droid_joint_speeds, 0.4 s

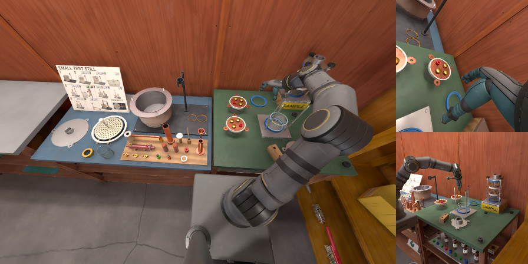R joints 49 35 30 76 21 49 -74, 571 -171 186, 10 -6 -99, 83 56 5, 81, tips 13 -9 104, 18 86 105, 4 86 105. Torso joints 508. Base. Camera 9 162 667, 54 3 -84, 6 -100 0

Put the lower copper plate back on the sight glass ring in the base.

[-0.61, 0.18, -0.19, -0.04, -0.27, -0.47, 0.47, 0.00, 0.000, 0.009, 0.005, 0.000, 0.000, 0.000, -0.002, -0.001, 0.000, 0.000, 0.000, 0.000, 0.000]
